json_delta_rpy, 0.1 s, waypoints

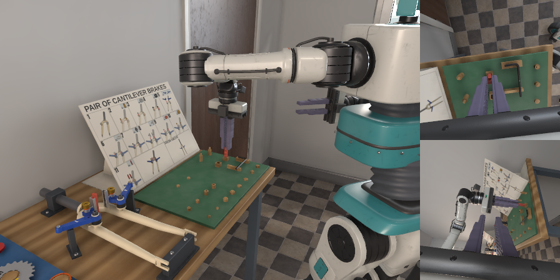R 390 51 198, 11 99 0, 0 0 -100, 22. L 426 328 68, 0 0 -100, -76 -65 0, 9. Base. Camera -550 754 513, 87 -32 -37, -34 -94 1

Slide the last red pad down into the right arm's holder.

{"right": {"position": {"x": 0.4, "y": 0.6, "z": 0.1}, "rotation": {"roll": -0.3, "pitch": -0.5, "yaw": -0.1}}, "left": {"position": {"x": -0.8, "y": 1.9, "z": 17.0}, "rotation": {"roll": 0.3, "pitch": -0.3, "yaw": 0.3}, "grip": 0.00}}
